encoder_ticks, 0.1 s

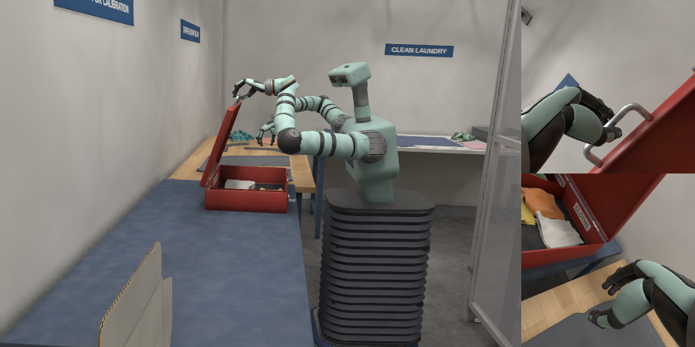R joints 89 101 -63 132 105 -69 60, 454 -261 161, 0 0 -100, 95 32 0, 36, tips 13 15 104, 18 64 105, 3 64 105. L joints 95 40 -32 111 59 -119 94, 583 72 399, 73 -3 -68, -68 3 -73, 5, tips 12 -30 105, 18 -48 105, 3 -48 105. Torso joints 187. Base. Camera 499 1922 528, -1 -97 -23, -100 0 4
3058,3197,1331,3544,3247,1263,2725,36,13,15,104,18,64,105,3,64,105,3124,2507,1687,3313,2724,696,3115,5,12,-30,105,18,-48,105,3,-48,105,187,0,0,2048

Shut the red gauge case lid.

3058,3197,1331,3545,3247,1262,2726,36,13,15,104,18,64,106,3,63,105,3115,2504,1697,3353,2762,635,3152,5,13,-30,105,17,-48,105,3,-48,105,187,0,0,2048
